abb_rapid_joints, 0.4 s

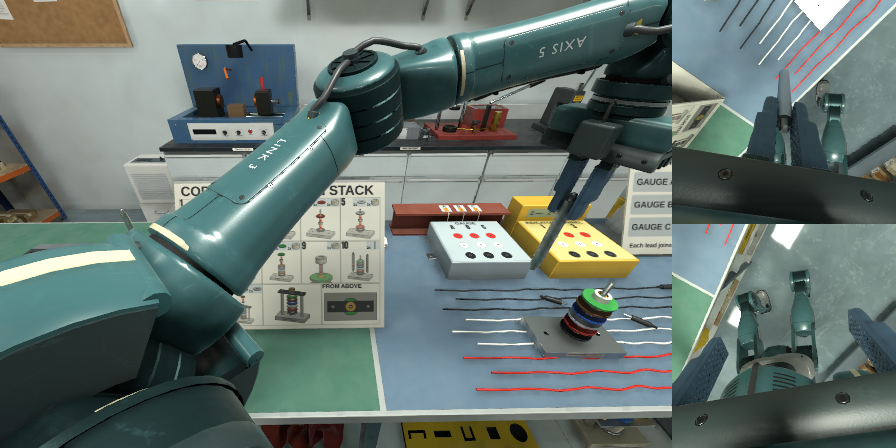R joints 132 30 -81 93 -48 115 -104, 335 -111 449, 0 0 -100, 0 -100 0, 110. L joints 112 9 -90 57 -74 105 32, 540 56 315, -1 1 -100, -29 -96 -1, 13. Torso joints 395. Base. Head 44 34. Camera 93 61 502, 60 57 -56, 69 -72 0
T_ROB_R: MoveAbsJ [132.5,29.7,-81.2,92.7,-48.2,114.5,-104.5], vmax, fine, tool0;
T_ROB_R: g_MoveTo 110.0;
T_ROB_L: MoveAbsJ [111.6,9.5,-90.4,56.5,-73.7,105.0,32.1], vmax, fine, tool0;
T_ROB_L: g_MoveTo 13.0;
Set_torso [394.9];
Set_base [0.0,0.0,0.0];
Set_head [43.9,34.1];

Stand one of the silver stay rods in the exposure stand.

T_ROB_R: MoveAbsJ [132.5,29.7,-81.2,92.7,-48.1,114.5,-104.4], vmax, fine, tool0;
T_ROB_L: MoveAbsJ [111.6,9.5,-90.4,56.5,-73.7,105.1,32.0], vmax, fine, tool0;
T_ROB_L: g_MoveTo 7.5;
Set_base [64.1,-65.2,0.0];
